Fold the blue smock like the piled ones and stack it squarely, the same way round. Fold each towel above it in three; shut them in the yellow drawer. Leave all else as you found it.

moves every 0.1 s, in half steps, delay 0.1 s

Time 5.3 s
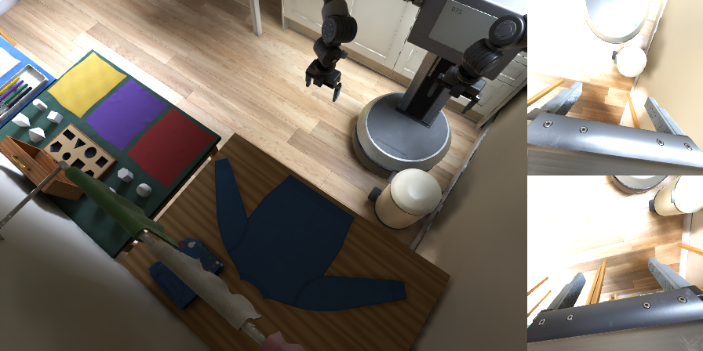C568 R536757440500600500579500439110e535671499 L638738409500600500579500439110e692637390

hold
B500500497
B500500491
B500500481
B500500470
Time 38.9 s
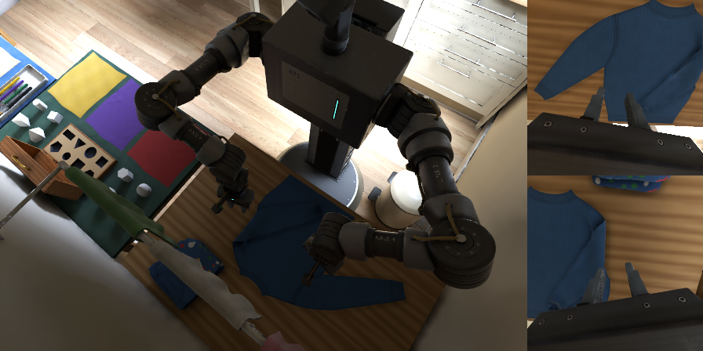C568 R458761326493598484408500538036e416667369 L524748282500600500433500574035e577651272

R408500491494524503500e463496538
R410500491492526503500
R414498491494524503500
R444498495496514501500
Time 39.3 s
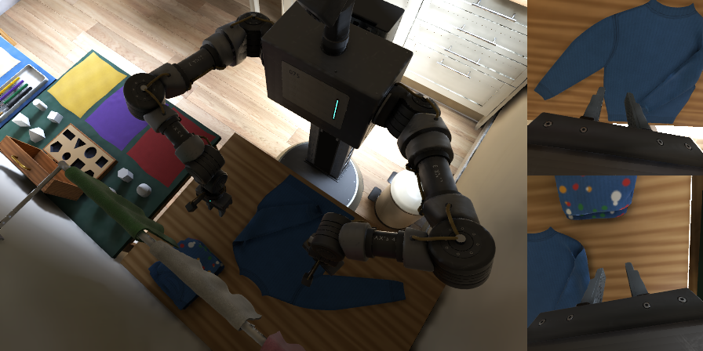C568 R437760324487597480417500556036e409666377 L523748282500600500433500574035e577651272

R478500499498506502500
hold
hold
hold
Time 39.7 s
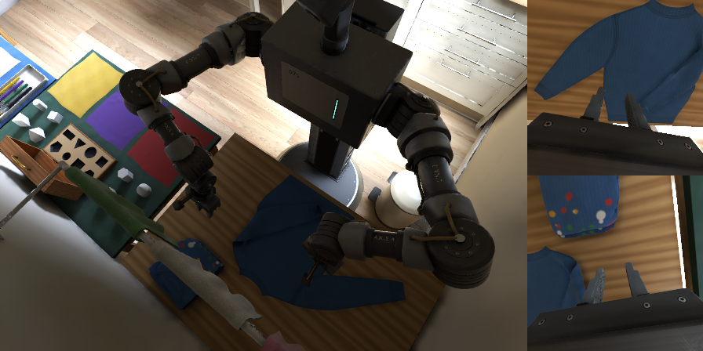C568 R429760323484597479421500561036e406667380 L523748282500600500433500574035e577651272

hold
R511506491502500498500 L490512535500498500500
R522512483504500497500 L479522570500494500500
R531516480507498495500 L474530592500494500500
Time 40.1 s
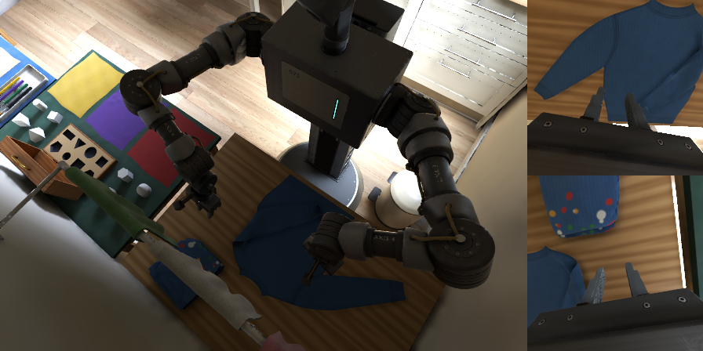C568 R430761323484597480421500561036e407667379 L523749283500600500432500574035e576651271

R529514479507500495500 L475530590500494500500e429510507
R527514481507500495500 L475530588500494500500
R527514481507500495500 L475528588500494500500
R529514479507500495500 L475528588500494500500
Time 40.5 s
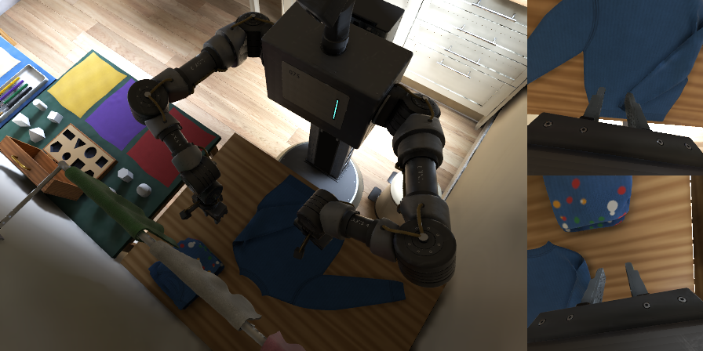C568 R435763319487598484421500561036e412670373 L518754299500600500430500571035e561654273

R529514479505500495500 L475528588500494500500
R529514479505500495500 L475530590502494500500
R527516481505500495500 L475530588502494500500e408524539
R527520481506500497500 L478532582
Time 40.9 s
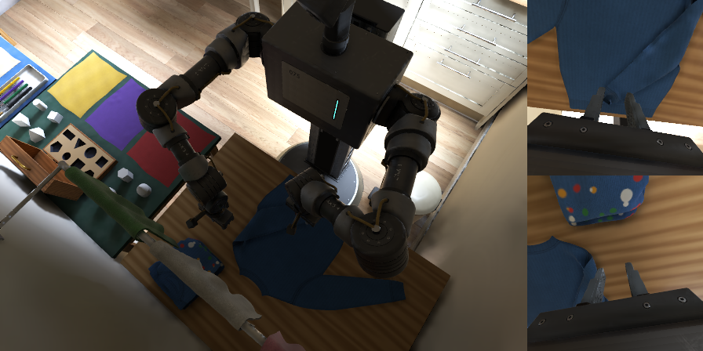C568 R442767314492599489421500561036e417673368 L512761319500600500426500567035e542659278

R526524483506500497500 L481536572500496502500
R524526483504500497500 L483538570500496502500
R525526481505500495500 L483538568500496500500
R525526481505500495500 L481538570500496500500
